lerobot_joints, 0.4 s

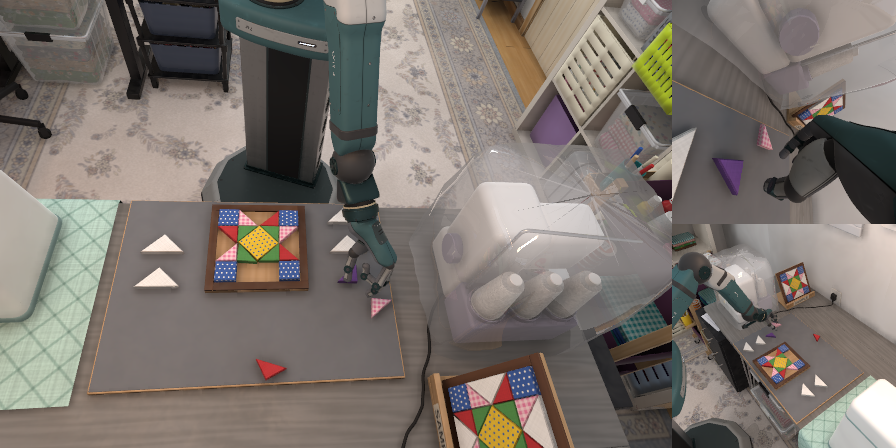R joints -35 54 102 -24 -42, 577 346 69, 47 -17 -87, 39 92 3, 21, tips 15 22 125, 15 72 125, 7 44 74. Torso joints 642. Base. Camera 937 280 782, -56 -1 -83, -23 96 14
{"j1.pos": -34.8, "j2.pos": 54.4, "j3.pos": 102.1, "j4.pos": -24.1, "j5.pos": -41.9, "grip.pos": 22, "thumb_x.pos": 15.1, "thumb_y.pos": 21.8, "thumb_z.pos": 124.7, "index_x.pos": 15.1, "index_y.pos": 71.5, "index_z.pos": 125.3, "middle_x.pos": 6.6, "middle_y.pos": 43.7, "middle_z.pos": 74.4, "t1.pos": 641.5, "forward.pos": 0.0, "left.pos": 0.0, "turn_left.pos": 0.0}

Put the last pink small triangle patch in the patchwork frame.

{"j1.pos": -38.1, "j2.pos": 62.1, "j3.pos": 94.1, "j4.pos": -28.2, "j5.pos": -54.4, "grip.pos": 22, "thumb_x.pos": 15.3, "thumb_y.pos": 21.8, "thumb_z.pos": 124.7, "index_x.pos": 15.1, "index_y.pos": 71.6, "index_z.pos": 125.2, "middle_x.pos": 6.5, "middle_y.pos": 43.8, "middle_z.pos": 73.7, "t1.pos": 641.6, "forward.pos": 0.2, "left.pos": 0.0, "turn_left.pos": 0.0}
